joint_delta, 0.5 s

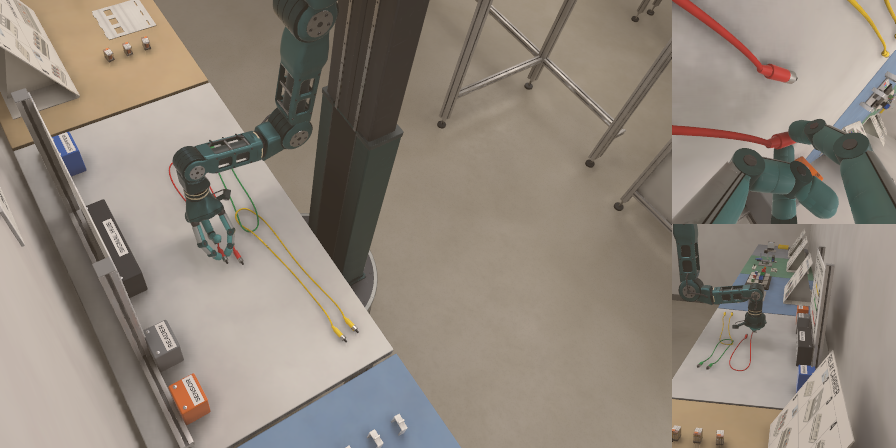R joints -1 -2 102 9 -100 -87, 369 132 911, 1 76 -65, 0 65 76, 20, tips 0 29 105, 12 7 154, -11 6 154. Torso joints 811. Base. Camera 649 864 2256, -36 -41 -84, -84 53 10

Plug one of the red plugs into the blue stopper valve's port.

R501501506503490499485t500500500i488493494m511494494 B500500500
